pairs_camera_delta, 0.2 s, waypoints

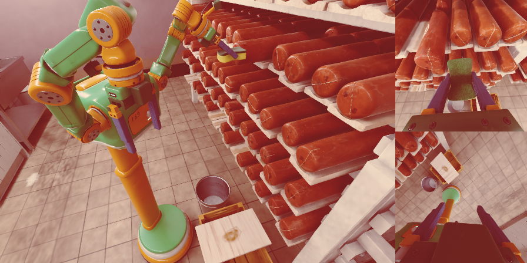R -123 9 453, 7 77 63, -48 58 -66, 80. L 127 -296 735, 75 34 57, 30 59 -75, 47. Camera 1617, -7 -77 -63

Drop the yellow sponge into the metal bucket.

R: position x=+0 y=+0 z=+0 rotation rx=-0.1 ry=+0.1 rz=+0.0 | L: position x=-3 y=+65 z=+85 rotation rx=-2.4 ry=-4.8 rz=+3.0 grip=-2
